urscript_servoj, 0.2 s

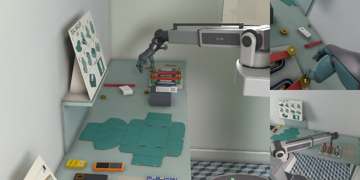R joints 40 80 229 38 -73 -84, 663 -371 69, 0 1 -100, 82 58 0, 40, tips 23 22 121, 23 77 123, 6 77 123, -9 31 78, -19 32 70. Torso joints 697. Base. Camera 251 2149 941, 17 -91 -37, -98 -19 0
servoj([0.7001, 1.3889, 0.229, 0.6559, -1.2803, -1.4724])
rq_move(146)
set_thumb([0.023, 0.022, 0.121])
set_index([0.023, 0.077, 0.123])
set_middle([0.006, 0.077, 0.123])
set_ring([-0.009, 0.031, 0.078])
set_little([-0.019, 0.032, 0.070])
set_torso([0.697])
set_base([0.000, 0.000, 0.0000])

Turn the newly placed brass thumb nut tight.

servoj([0.7299, 1.3896, 0.235, 0.6595, -1.2993, -1.5024])
rq_move(140)
set_thumb([0.013, 0.020, 0.121])
set_ring([-0.009, 0.032, 0.078])
set_little([-0.018, 0.033, 0.070])
set_base([0.000, 0.000, -0.0006])
